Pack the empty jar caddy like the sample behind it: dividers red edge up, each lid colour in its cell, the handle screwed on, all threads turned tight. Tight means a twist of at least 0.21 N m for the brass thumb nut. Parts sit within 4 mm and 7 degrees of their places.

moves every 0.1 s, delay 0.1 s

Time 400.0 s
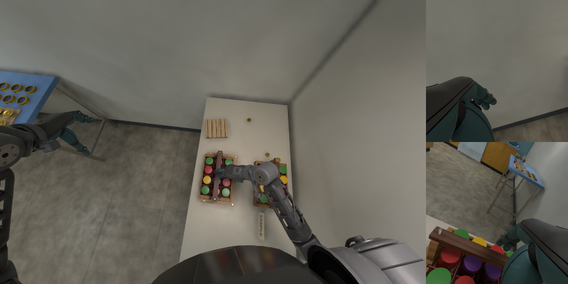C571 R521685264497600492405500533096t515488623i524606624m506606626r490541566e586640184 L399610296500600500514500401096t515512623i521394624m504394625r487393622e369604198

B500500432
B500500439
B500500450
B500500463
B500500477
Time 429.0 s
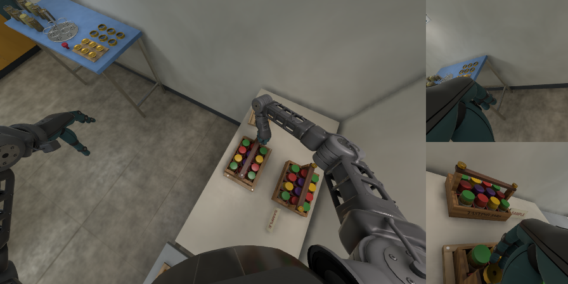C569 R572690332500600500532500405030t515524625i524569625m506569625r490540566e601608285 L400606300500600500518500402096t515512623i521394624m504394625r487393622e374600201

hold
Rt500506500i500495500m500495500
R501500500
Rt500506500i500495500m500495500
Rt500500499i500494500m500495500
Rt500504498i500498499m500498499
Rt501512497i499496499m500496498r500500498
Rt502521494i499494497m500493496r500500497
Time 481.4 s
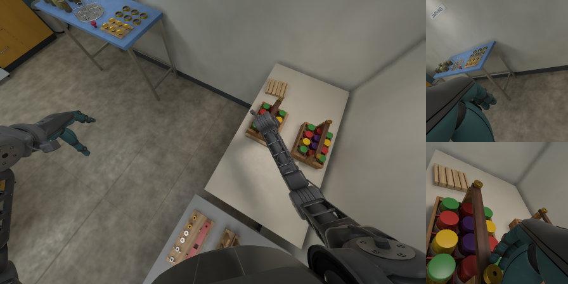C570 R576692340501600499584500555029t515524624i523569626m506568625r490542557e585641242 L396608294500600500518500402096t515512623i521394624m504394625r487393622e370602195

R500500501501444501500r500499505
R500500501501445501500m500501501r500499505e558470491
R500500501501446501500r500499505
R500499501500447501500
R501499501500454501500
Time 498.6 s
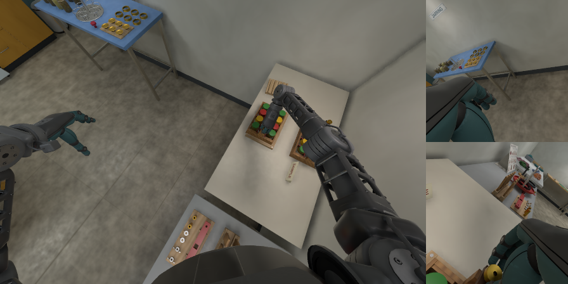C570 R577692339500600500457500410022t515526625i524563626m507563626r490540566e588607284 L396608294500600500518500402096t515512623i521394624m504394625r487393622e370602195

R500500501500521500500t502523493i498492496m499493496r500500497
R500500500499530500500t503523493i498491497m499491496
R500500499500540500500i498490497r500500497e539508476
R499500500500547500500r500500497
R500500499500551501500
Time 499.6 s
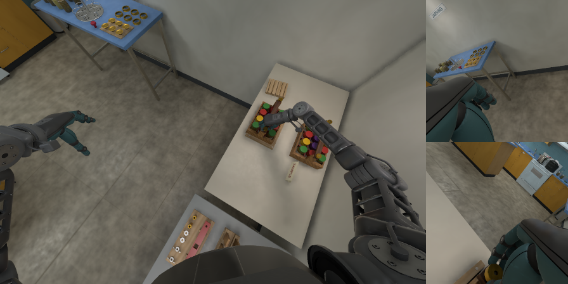C570 R577693339501600500403501524018t513529624i524563625m506563625r490541559e620611257 L396608294500600500518500402096t515512623i521394624m504394625r487393622e370602195

R500500500500536500500
R500500499500533500500i498489497r500501499
R500500499500531500500e506502485
R500500499500530501500
R500501499500531501500
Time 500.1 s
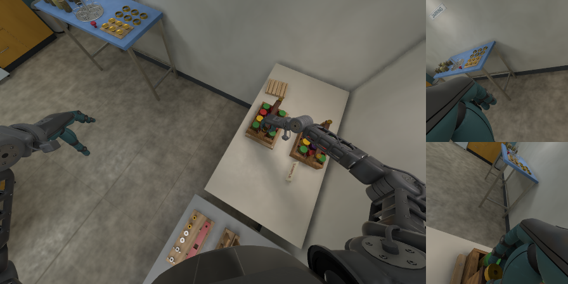C570 R577693339501600500438501578018t514530624i525563626m506563625r490542557e628607248 L396608294500600500518500402096t515512623i521394624m504394625r487393622e370602195

R500501500500533500500e491522483
R500500500499535500500
R500500500499540500500
R501500500499547500500
R501500500500552500500
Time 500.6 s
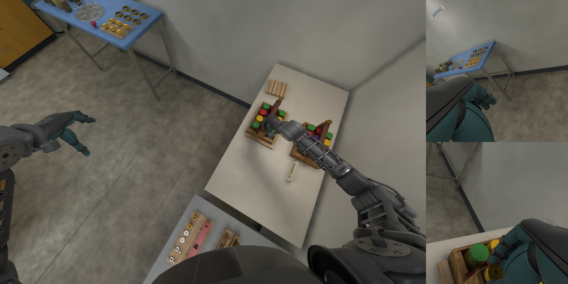C570 R576693339500600500495500600018t514530624i525563626m506563625r490542556e622619240 L396608294500600500518500402096t515512623i521394624m504394625r487393622e370602195

R501500500499553499500
R501500500499553499500t504520494i497488496r500501499
R501500500499553499500e449522520
R501500500499552500500
R501500500499552500500
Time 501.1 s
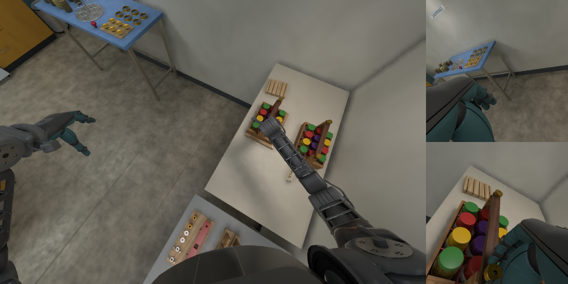C570 R576693340499600500584500554019t515529625i524563626m506562625r490543556e593638245 L396608294500600500518500402096t515512623i521394624m504394625r487393622e370602195

R500500499499552500500
R500500499498552499500t503521493m500494498
R500500499498538499500
R500500499499517499500
R500500499500504500500
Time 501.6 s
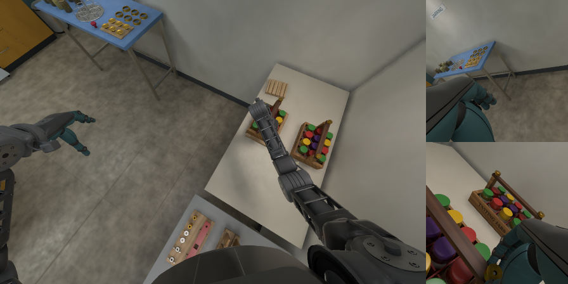C570 R576692340500600500598500478018t515529625i524563626m505562625r490543556e573637257 L396608294500600500518500402096t515512623i521394624m504394625r487393622e370602195

hold
Rt501520493
R500500500500497500500t500510498i499494499m500497499
R500500500500495500500t500499500i500501500m500501500
R500500500500488500500t500497500i500502500m500502500e513503492
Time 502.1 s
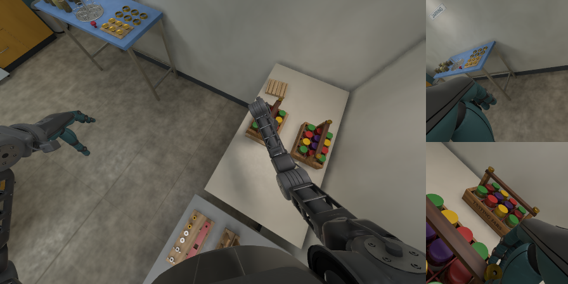C570 R576692340500600500597500476019t516529625i524564626m505562625r490543556e573637258 L396608294500600500518500402096t515512623i521394624m504394625r487393622e370602195

R500501500501479500500t500496500i500504500m500504500
R501501500501466500500t500495500i500505500m500506500r500499503
R500500501501455500500t499497500m501505500r500497506
R500500500500448500500t499499499m501503500r500498507e550496470
R500500500500446500500t499501499i499500499r500498506
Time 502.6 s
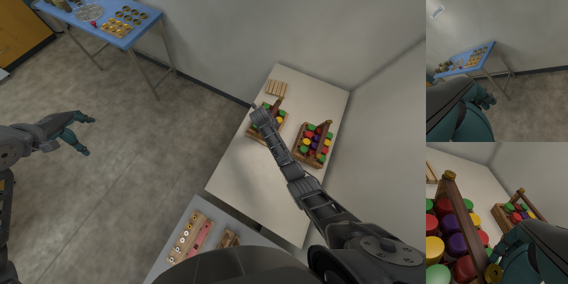C570 R576692340500600500594500533031t516523625i524570626m506569625r490541560e591638246 L396608294500600500518500402096t515512623i521394624m504394625r487393622e370602195

R500500500501445500500t500501500r500500504
R500500500501445501500r500500503e555475482
R500499500501445501500
R500499501501445501500
R500500501500450501500
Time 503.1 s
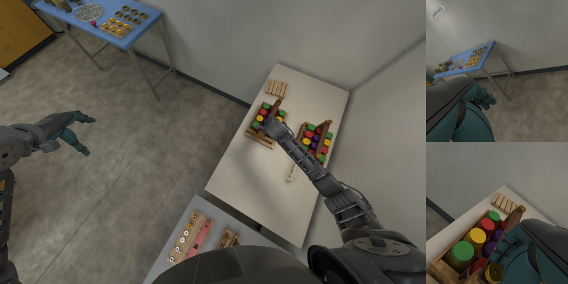C570 R576693339501600500532500595030t515524625i523569625m506569625r490540565e613628238 L396608294500600500518500402096t515512623i521394624m504394625r487393622e370602195

R500499501500457501500
R501499502501461501500
R501499501501465501500
R502499502500469501500e509474521
R501499502500471501500
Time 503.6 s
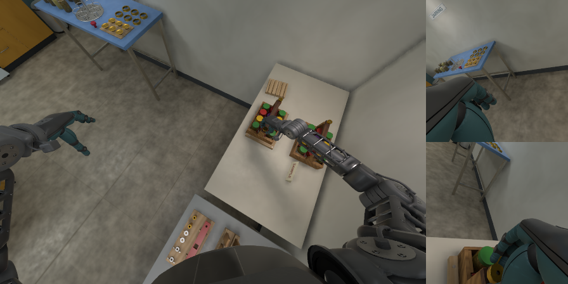C570 R576693339501600500455501589030t515524625i523569625m506569625r490540566e627610245 L396608294500600500518500402096t515512623i521394624m504394625r487393622e370602195

R502499502500471500500
R500500500500469500500
R499500500500466501500
R499499501501463501500
R499499501501456500500
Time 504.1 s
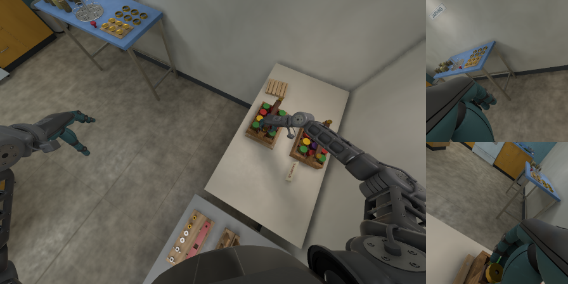C570 R577693339500600499411501545030t515524625i523569625m506569625r490540566e623610255 L396608294500600500518500402096t515512623i521394624m504394625r487393622e370602195

R499499500501449500500
R499499501501446500500
R500500500500445499500
R500500500500445499500
R500500500500445499500e450485542
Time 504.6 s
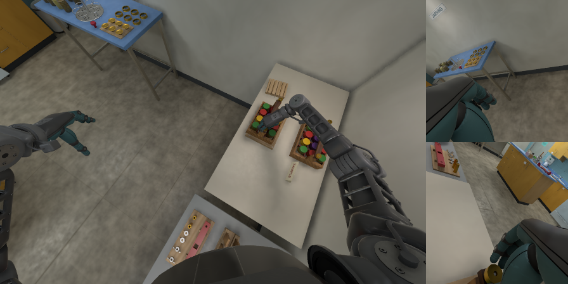C570 R577693339499600500407500464030t515524625i523569625m506569625r490540566e607612271 L396608294500600500518500402096t515512623i521394624m504394625r487393622e369602195

R500500500501445499500
R501499501501448499500
R501500500500466498500
R502500500500486498500
hold
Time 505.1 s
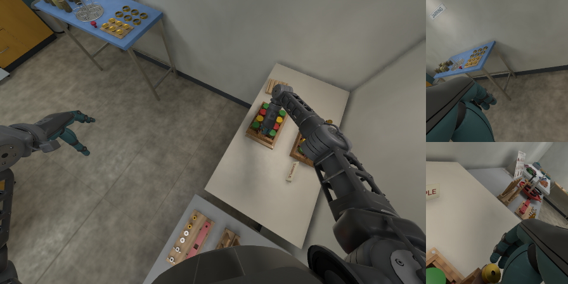C570 R577692340499600500469499405030t516524625i523569625m506569625r490540566e585606286 L396608294500600500518500402096t515512623i521394624m504394625r487393622e370602195

hold
Rt499506500i500496500m500495500
hold
Rt500506500i500496500m500495500
R500501499t500500499i500496500m500495500
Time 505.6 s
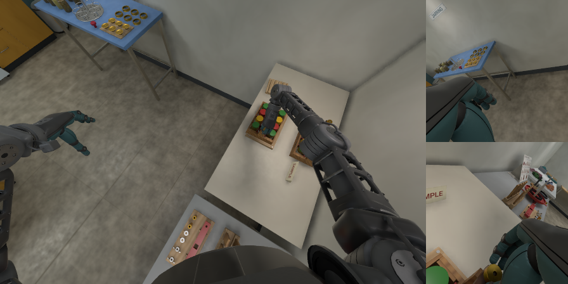C570 R577692340500600500471500404023t515527625i523566625m506565625r490540566e585606286 L396608294500600500518500402096t515512623i521394624m504394625r487393622e370602195

Ri500496500m500495500
Rt501509498i500498500m500498499
Rt502518496i499497499m500496498r500500497
Rt502519495i499496498
Ri499495498m500495497r500500497
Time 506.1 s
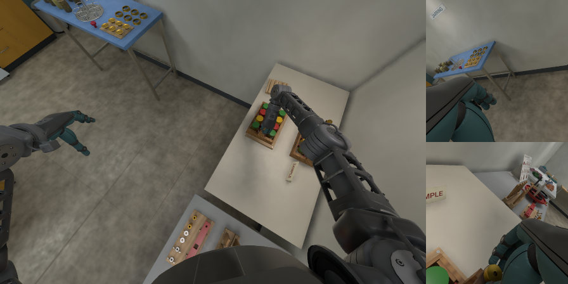C570 R577692340500600500471500404021t515528624i524564625m506563625r490541565e585606286 L396608294500600500518500402096t515512623i521394624m504394625r487393622e370602195

R500500499t502519495i499493498m500493497r500500497
Rt502520494i499492498m499492497
R500500499500504500500t502521494m499492497r500500497
R500500499500510500500t502521493r500501497
R500500499499519500500i499491497
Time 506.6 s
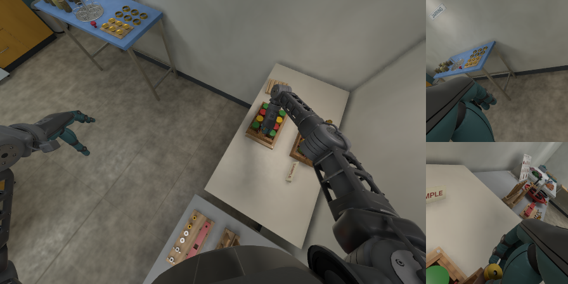C570 R577692340500600500469500405019t515529624i523564625m506562625r490541560e585606286 L396608294500600500518500402096t515512623i521394624m504394625r487393622e370602195

R499500499499529500500r500501497
R499501499500540500500
R500501498500547501500e547508471
R500500498499551501500r500501499
R500500499499553501500
